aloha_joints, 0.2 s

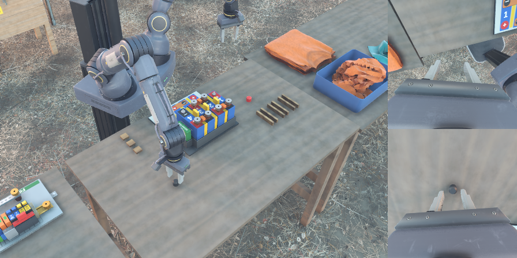R joints 2 48 -33 85 7 44 70, 506 -389 50, 1 0 -100, -99 14 -1, 42. L joints 36 8 26 111 -27 61 -37, 371 329 217, 0 0 -100, -63 -77 0, 58. Torso joints 584. Base. Camera 992 -1107 1213, -34 60 -72, 87 49 0
[0.628, 0.131, 0.454, 1.936, -0.463, 1.068, -0.645, 0.52, 0.029, 0.831, -0.567, 1.478, 0.129, 0.766, 1.218, 0.38, 0.584, 0.000, 0.000, 0.000]

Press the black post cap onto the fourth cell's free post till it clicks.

[0.628, 0.131, 0.454, 1.936, -0.464, 1.068, -0.644, 0.52, 0.050, 0.873, -0.553, 1.477, 0.142, 0.725, 1.212, 0.38, 0.584, 0.000, 0.000, 0.000]
